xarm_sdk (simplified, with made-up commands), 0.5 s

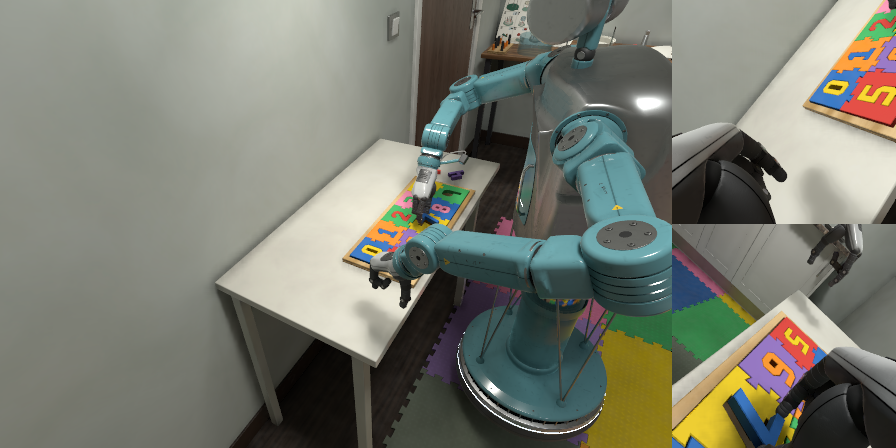R 395 2 45, -2 1 -100, 24 97 1, 18, tips 15 24 125, 15 69 125, 6 44 72. L 412 379 107, 0 1 -100, -88 48 0, 42, tips 15 -8 124, 15 -86 126, 6 -44 74. Base. Camera 285 982 766, 29 -74 -61, -95 -31 -7
right.set_servo_cartesian([395.0, 1.6, 44.8, 179.5, -1.2, 165.9])
right.set_gripper_position(157)
right.move_thumb(15.3, 23.5, 124.5)
right.move_index(15.2, 69.0, 125.1)
right.move_middle(6.3, 43.5, 72.0)
left.set_servo_cartesian([412.4, 379.3, 106.9, -180.0, 0.4, -118.8])
left.set_gripper_position(370)
left.move_thumb(14.9, -7.9, 124.4)
left.move_index(14.9, -85.7, 125.8)
left.move_middle(6.1, -43.5, 74.1)
base.move(0.0, 0.0, 0.0)

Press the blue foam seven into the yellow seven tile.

right.set_servo_cartesian([394.7, 1.3, 33.9, 179.8, -1.6, 165.9])
right.set_gripper_position(139)
right.move_thumb(15.2, 24.7, 124.2)
right.move_index(15.1, 67.9, 125.7)
right.move_middle(6.3, 43.6, 71.9)
left.set_servo_cartesian([412.2, 379.1, 106.8, -180.0, 0.4, -118.8])
left.set_gripper_position(368)
left.move_thumb(14.9, -8.4, 124.4)
left.move_index(14.9, -86.3, 125.8)
left.move_middle(6.1, -43.5, 73.7)
base.move(0.2, 0.2, 0.0)
